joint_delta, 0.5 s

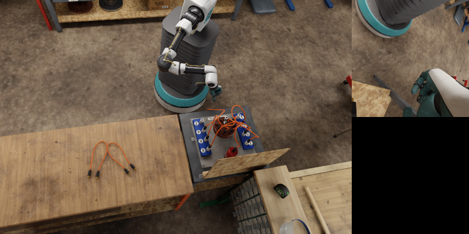R joints 0 72 120 79 -72 -94, 434 -408 848, 55 -27 -79, -26 84 -47, 16, tips 17 25 106, 17 69 108, 7 43 74, -10 40 66, -21 39 59. Torso joints 272. Base. Camera 580 -1421 2387, -17 43 -89, 84 54 10

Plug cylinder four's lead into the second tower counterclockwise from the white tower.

R301464588048507693501t500500500i500501500m500500500r500500499l500500500 B500500500
